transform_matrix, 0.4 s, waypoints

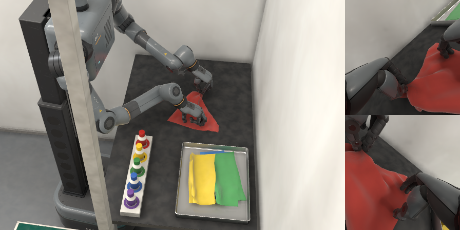R 492 78 22, 1 0 -100, 100 9 1, 55, tips 17 11 124, 27 82 125, 6 83 125, -13 40 67. L 505 246 62, 0 -1 -100, -100 -2 0, 0, tips 16 -35 122, 24 -49 124, 6 -52 122, -14 -43 56. Base. Camera 650 -1233 1492, -13 66 -74, 98 22 2
right matrix: -0.092 0.996 0.008 0.492 0.996 0.092 0.005 0.078 0.004 0.009 -1.000 0.022; gripper: 0.055; thumb: 0.017 0.011 0.124; index: 0.027 0.082 0.125; middle: 0.006 0.083 0.125; ring: -0.013 0.040 0.067
left matrix: 0.019 -1.000 -0.003 0.505 -1.000 -0.019 -0.006 0.246 0.006 0.003 -1.000 0.062; gripper: 0.000; thumb: 0.016 -0.035 0.122; index: 0.024 -0.049 0.124; middle: 0.006 -0.052 0.122; ring: -0.014 -0.043 0.056
base: 0.000 0.000 0.000

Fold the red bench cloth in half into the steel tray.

right matrix: -0.096 0.995 0.008 0.492 0.995 0.096 0.005 0.078 0.004 0.008 -1.000 0.020; gripper: 0.056; index: 0.027 0.083 0.125
left thumb: 0.020 -0.060 0.112; index: 0.023 -0.035 0.118; middle: 0.006 -0.047 0.119; ring: -0.013 -0.042 0.056
